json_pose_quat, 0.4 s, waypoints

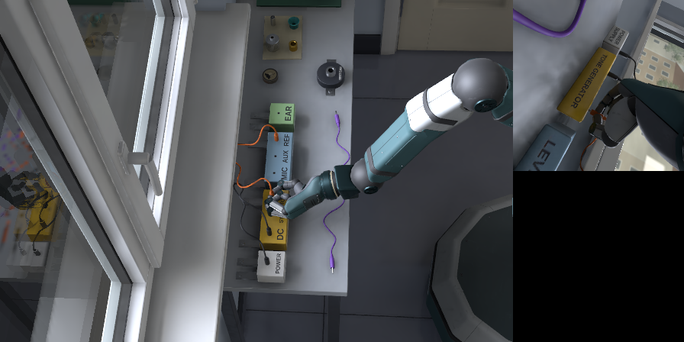R 693 175 58, 88 -33 -34, 35 94 0, 0, tips 17 36 106, 19 54 108, 6 45 63. Camera 399 1032 1766, 17 -46 -87, -97 -22 -7
{"arm": {"position": [0.693, 0.175, 0.058], "rotation": [0.567, 0.146, 0.804, -0.103], "gripper": 0.000, "thumb": [0.017, 0.036, 0.106], "index": [0.019, 0.054, 0.108], "middle": [0.006, 0.045, 0.063]}}

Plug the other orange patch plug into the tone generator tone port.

{"arm": {"position": [0.691, 0.175, 0.048], "rotation": [0.571, 0.146, 0.801, -0.102], "thumb": [0.020, 0.056, 0.093], "index": [0.023, 0.035, 0.093], "middle": [0.006, 0.044, 0.064]}}
